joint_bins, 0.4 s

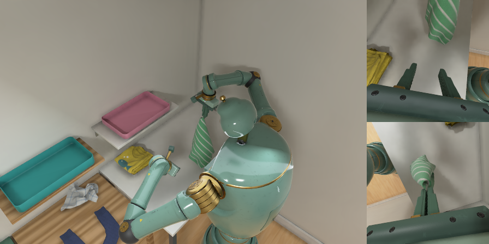R joints 111 48 -76 123 154 -130 41, 383 -186 1153, 8 0 -100, 99 -10 8, 3. L joints 51 51 -56 137 88 -76 6, 368 75 984, 19 -63 -75, -98 -8 -18, 50. Torso joints 336. Base. Camera -258 732 2106, 48 -56 -67, -75 -66 1

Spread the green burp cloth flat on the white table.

137 118 128 127 137 125 124 0 130 129 129 124 140 130 109 116 128 128 128 128
